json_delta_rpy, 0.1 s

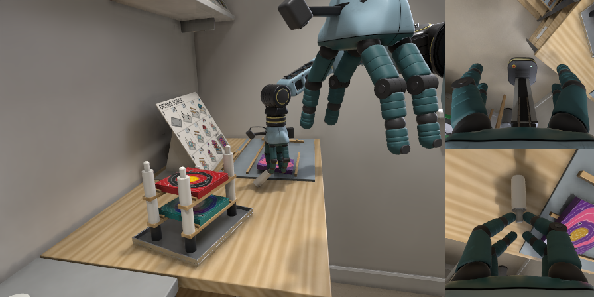R 296 -497 58, 0 0 -100, -25 -97 0, 9, tips 18 -13 131, 19 12 132, -19 12 131, -19 -12 131. L 497 40 303, 0 0 -100, 0 -100 0, 112, tips 19 66 131, 19 -66 131, -19 -66 131, -19 66 131. Base. Camera 739 294 372, -31 -91 -26, -94 34 -6

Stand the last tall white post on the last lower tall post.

{"right": {"position": {"x": -0.1, "y": 0.0, "z": 3.0}, "grip": 0.05}}
